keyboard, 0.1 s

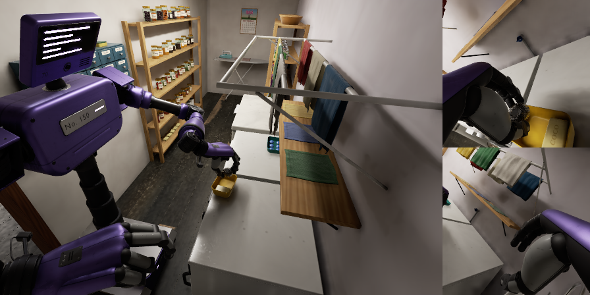R -181 586 300, 53 82 22, 75 -57 32, 80, tips 27 29 218, 41 135 219, 11 136 219, -17 70 115, -37 69 105. L 62 821 952, 23 97 11, -88 26 -40, 48, tips 27 -44 217, 42 -116 219, 11 -120 219, -17 -75 98, -39 -74 89. Camera 936, 2 56 83, 100 -3 0

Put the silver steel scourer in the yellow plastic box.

R> x1 L> f9 w1 x15
